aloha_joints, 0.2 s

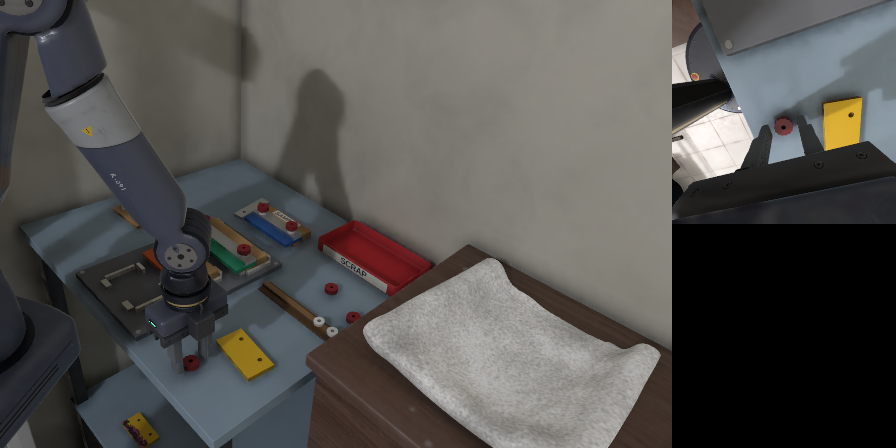R joints 72 33 119 0 28 -129, 156 -286 23, 0 0 -100, 84 -55 0, 38. Torso joints 531. Camera -380 -543 652, 84 9 -53, 17 -98 10
[1.249, 0.576, 2.084, 0.005, 0.484, -2.246, 0.34, 0.531]

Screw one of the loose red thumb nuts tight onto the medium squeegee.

[1.250, 0.600, 2.083, 0.006, 0.460, -2.248, 0.00, 0.531]
